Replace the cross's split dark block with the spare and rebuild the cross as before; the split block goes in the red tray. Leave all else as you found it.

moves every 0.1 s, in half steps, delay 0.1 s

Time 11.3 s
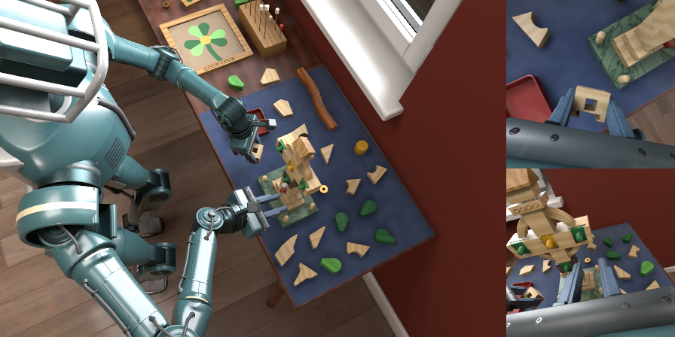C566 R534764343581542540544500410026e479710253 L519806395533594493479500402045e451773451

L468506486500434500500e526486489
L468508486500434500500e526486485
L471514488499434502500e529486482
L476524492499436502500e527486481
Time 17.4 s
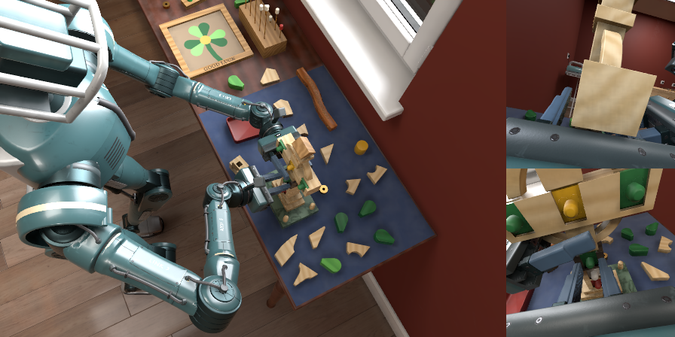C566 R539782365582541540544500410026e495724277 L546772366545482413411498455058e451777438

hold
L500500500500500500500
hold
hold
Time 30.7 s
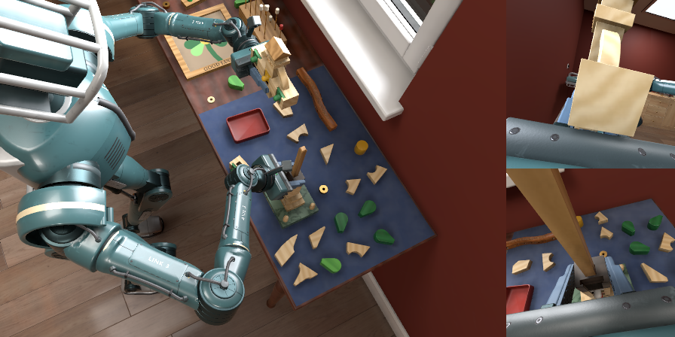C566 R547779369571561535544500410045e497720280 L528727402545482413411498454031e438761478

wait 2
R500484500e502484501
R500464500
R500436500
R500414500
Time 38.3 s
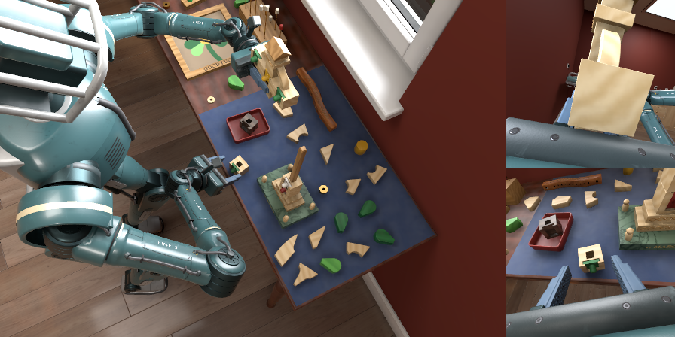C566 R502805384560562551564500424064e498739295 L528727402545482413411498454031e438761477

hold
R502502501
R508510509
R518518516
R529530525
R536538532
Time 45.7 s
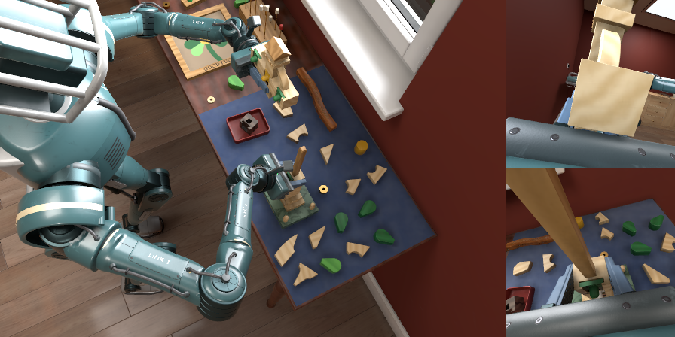C566 R548780370571561536544501410045e498717281 L528727402545482413411498454031e438761478

R500504500500498500513
hold
R501500498500500500500
hold
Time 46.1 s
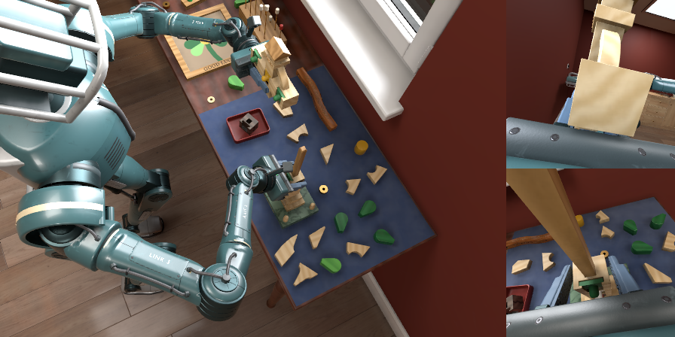C566 R548781370571561536545501411056e498718281 L528727402545482413411498454031e438761478

hold
hold
R489490494 L504498491
R475478486500500500492 L510498480
R461462478504500498500 L518498466
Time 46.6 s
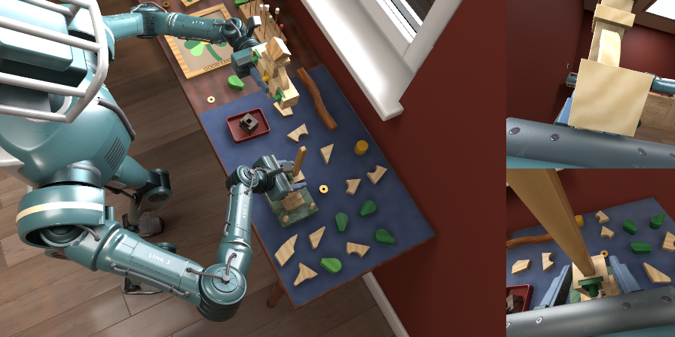C566 R547781369571561536545501411058e498718281 L528727402545482413411498454031e438761477

R452450471513496492500 L525500454
R451430468536488482500 L531500439
R453412469556478472500 L534498428
R454400475559472469500 L536496427
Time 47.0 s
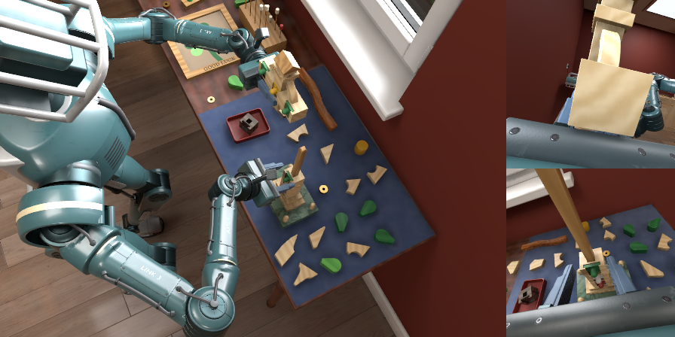C566 R538771364573554542547506412050e490717267 L532727394545481413411498454031e446761472

R454394481553468467500 L536498429
R463410482540468467500 L534500438
R474432481525468471500 L528500446
R486448482512472474500 L524498455
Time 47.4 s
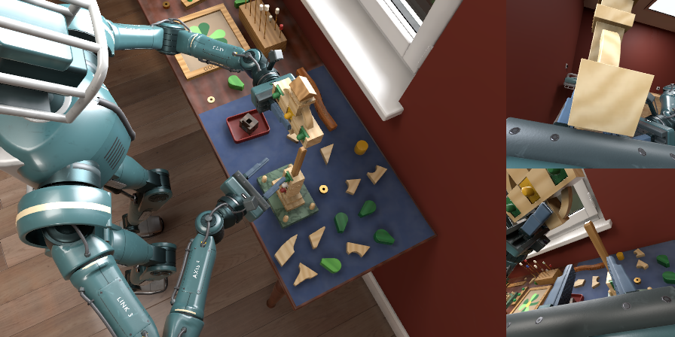C566 R529750359569514572568524430050e471725247 L540727378545481413411498455031e457760462

R502474481501482478500 L517500468
R513492482495490484500 L511500478
R518496483491492486500 L509500484
R519498482491492486500 L508500486
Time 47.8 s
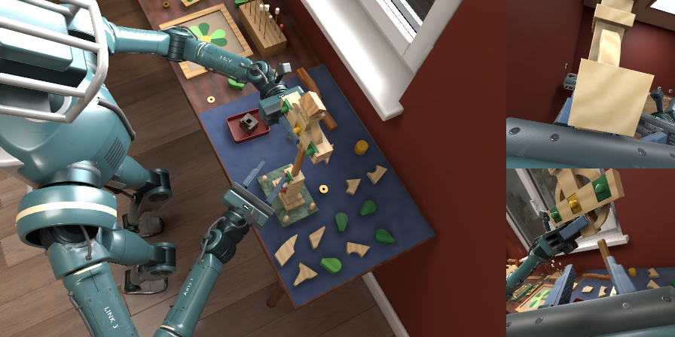C566 R528741354556498583582513445050e462728243 L545728368545482413411498454031e462760457

R523504480490496487500 L507504488
R526508479489498492500 L504510491
R517504488492500494500 L502508497
R505500496497500498500
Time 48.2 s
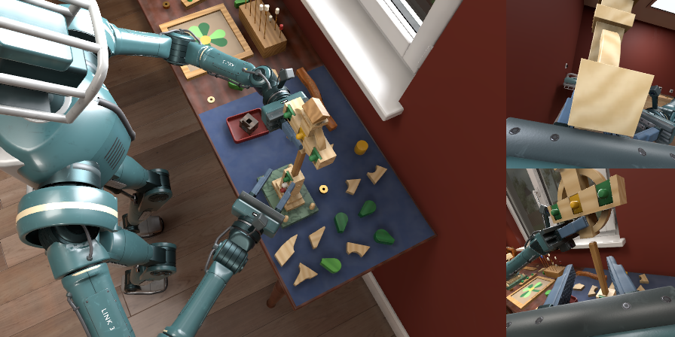C566 R532742350553500585585502447050e461728242 L546729366545482413411498454031e463760454

hold
hold
L499506502
L499512504
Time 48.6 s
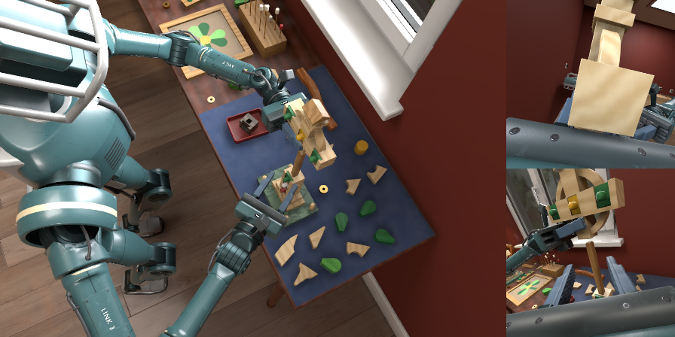C566 R533742349553501585585500447050e461727242 L547729366545482413411498454031e463760454

L500514503
L500514500
L500514500
L500514500
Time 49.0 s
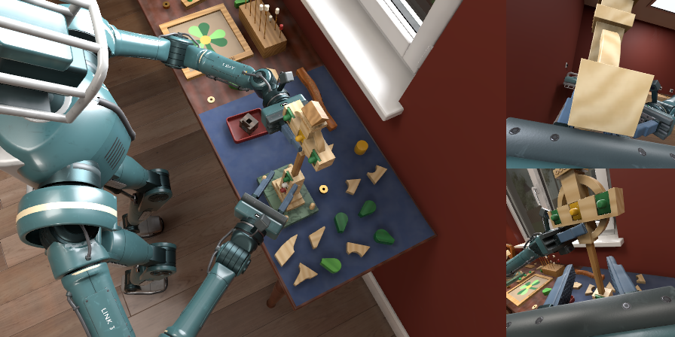C566 R533742349553501585585500447050e461727242 L546732366545482413411498454031e462762453

L500514500502500501500
L502512501
hold
hold
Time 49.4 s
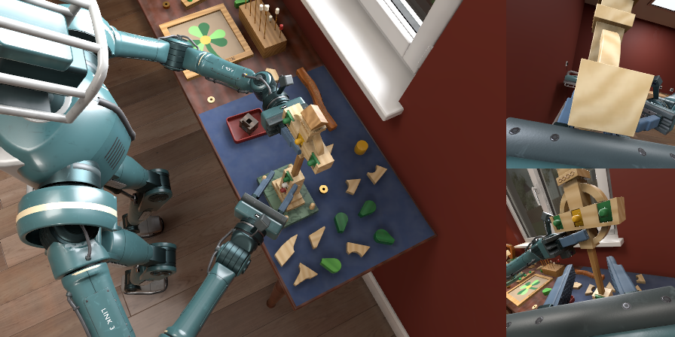C566 R533742349553501585585500447050e461727242 L546735366545482413411498455031e461764452

hold
L499510502
L499524502
L499542502
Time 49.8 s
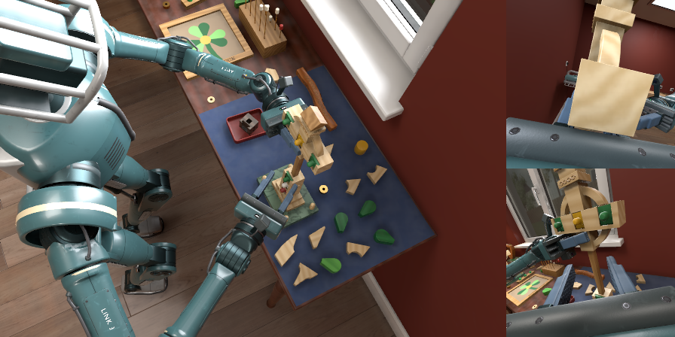C566 R533742349553501585585500447050e461727242 L546737366545482413411498454031e460764452

R500500500 L499554502
L499566502
L500570503
L500572503500500500500
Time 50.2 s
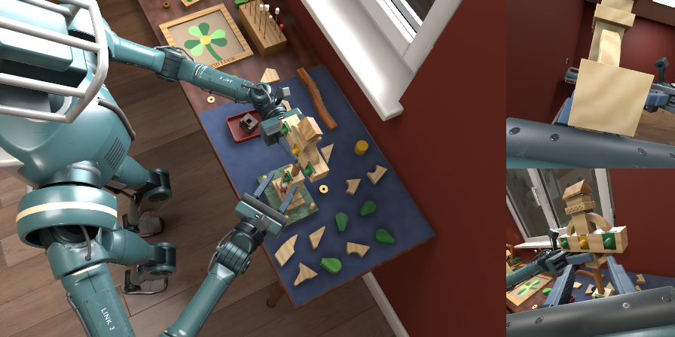C566 R533742349553501585585500447050e461727242 L546750366545482413411498455031e456770448

L500574503
L500566503
L500558503
L500542503
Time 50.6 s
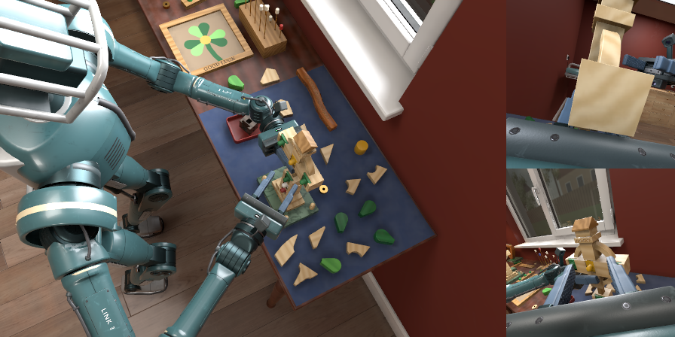C566 R533742349553501585585500447050e461727242 L546765366545482412411498455031e452776441

L502528501
L502520501
L500514503
L500508503
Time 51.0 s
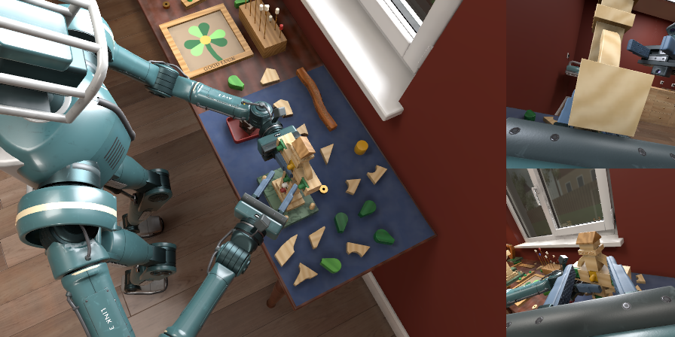C566 R533742349553501585585500447050e461727242 L546771366545482412411498455031e451777438

L500504503500500500525
hold
L502502501
hold
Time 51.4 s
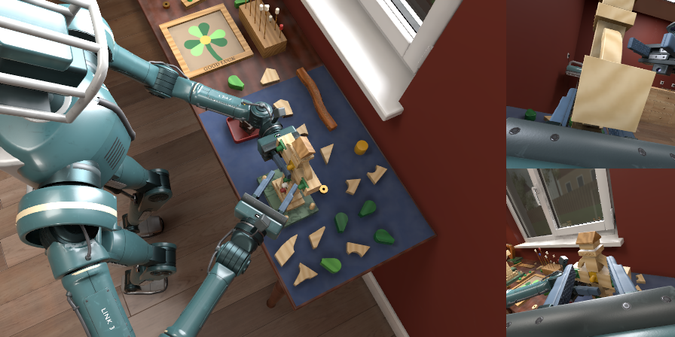C566 R533742349553501585585500447050e461727242 L546772366545482413411498455048e451777438

hold
hold
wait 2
R506488509500500500464 L494502511
R511478518 L487506523
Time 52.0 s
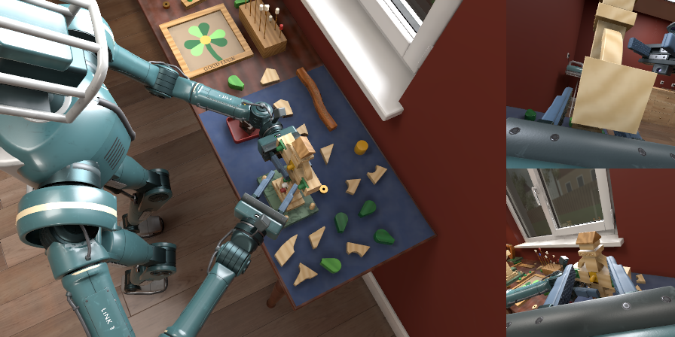C566 R533742349553501585585500447050e461727242 L546772366545482412411498455056e451777438

R515472524 L484508531
R513470525501500498500e525496514 L483506532
R512470524e534468515 L483506530
R516470525 L483506532
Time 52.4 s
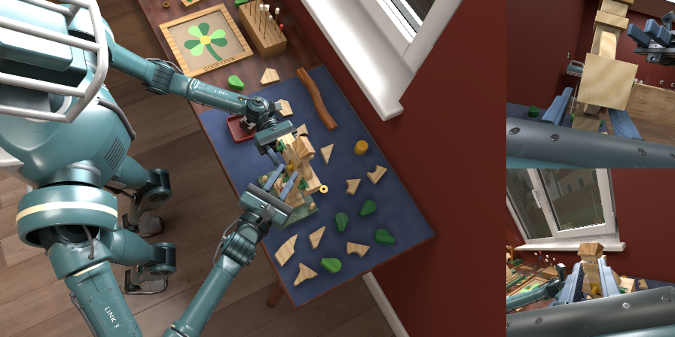C566 R536736354552500585585500448020e465729245 L543773372545482413411498455056e447778442

R521470531 L477510547
R529468542 L465516569
R531476551 L459518577
R533492553 L460516573
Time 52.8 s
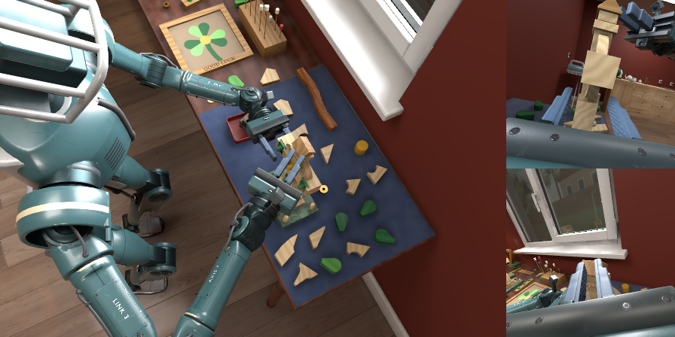C566 R540729361552500585585500448014e474720250 L537776383545482413411498454056e441779449

R526504542 L469512557
R517510528 L481508538
R508512513 L490504520
R502516504
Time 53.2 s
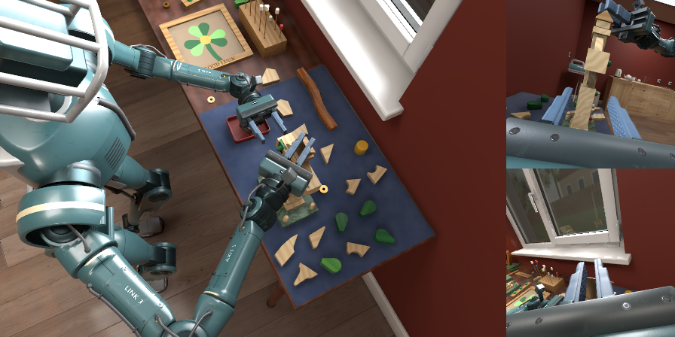C566 R546729371552500585585500448014e483717257 L531778396545482412411498455056e433780456

R500516500
R500520500 L500500500
R500522500
R500520500
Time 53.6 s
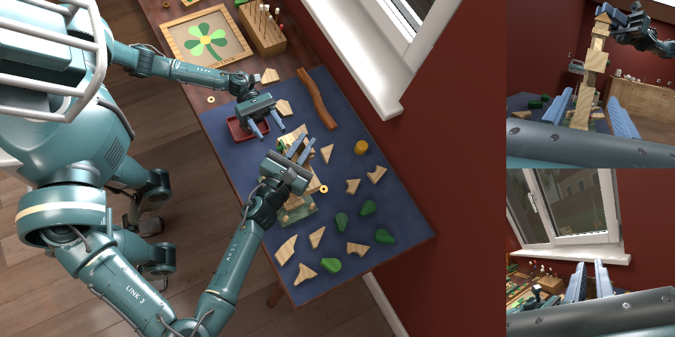C566 R546730371553499585585499447014e483719258 L530778397545482412411498455056e433779456

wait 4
L503502500
hold
hold
R500518500 L503500500
R500504500
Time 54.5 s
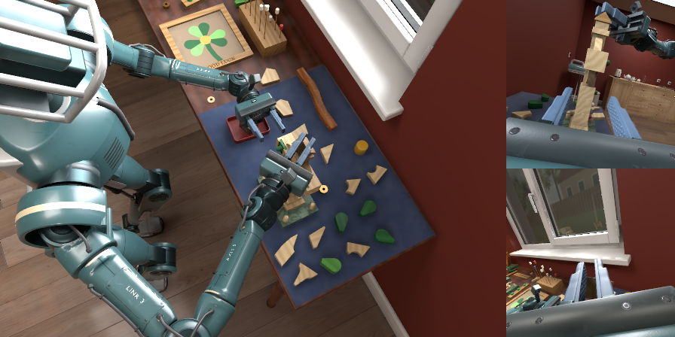C566 R546730371553498585585499447014e483720258 L530778397545482412411498455056e433780456

R498490499499500504540
R494478491500500503540
R485474476500500500540 L500500500
R470488450500500500537 L500500500
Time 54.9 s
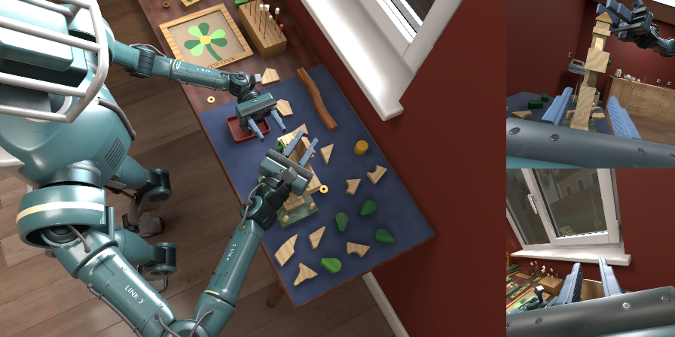C566 R545727370553500585585500447031e483717257 L530778397545482412411498455056e433780456

R461502433
R463514439
R473518457500498500500e451530465
R477520465e457532475
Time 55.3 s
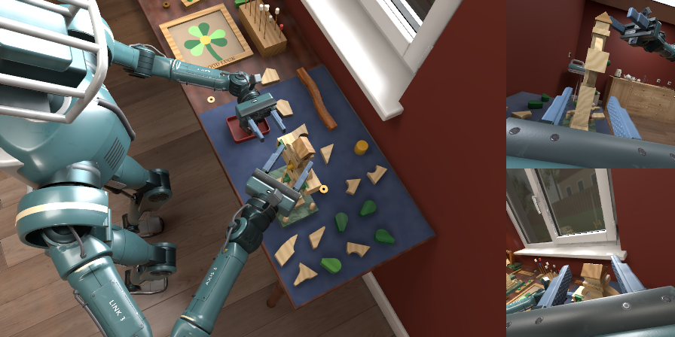C566 R538728357553500585585500447064e471719247 L530778397545482412411498455056e433780456

R478520466e455534476
R481520468
R484518475
R490512487
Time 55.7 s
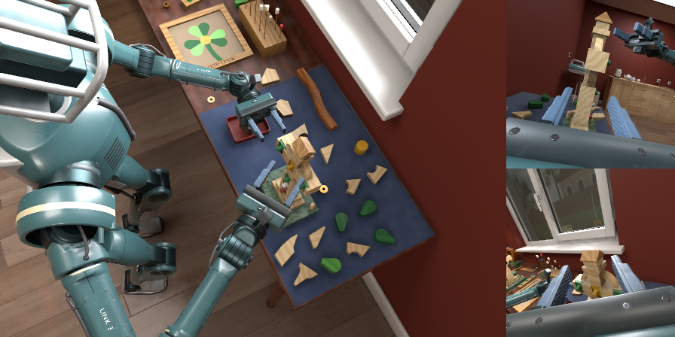C566 R533733350553500585585500447064e462725242 L530778397545482412411498455056e433779456

R498504496
hold
hold
hold
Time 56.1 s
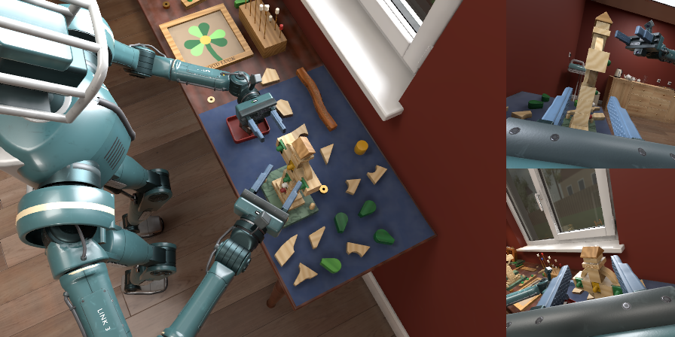C566 R533733349552500585585500448064e461723241 L530778397545482412411498455056e433779456

hold
hold
hold
hold
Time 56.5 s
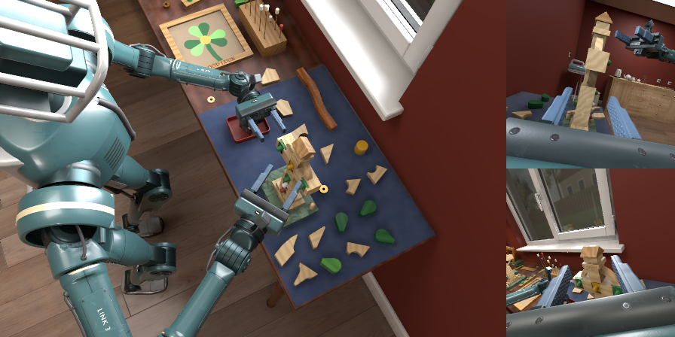C566 R533733349552500585585500448064e461723241 L530778397545482412411498455056e433779456

hold
hold
hold
hold
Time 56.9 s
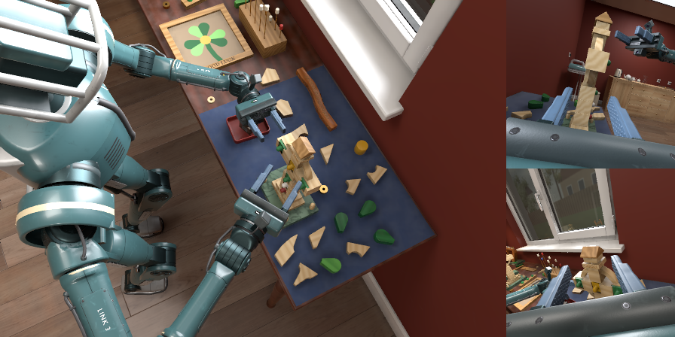C566 R533733349552500585585500448064e461723241 L530778397545482412411498455056e433779456

done
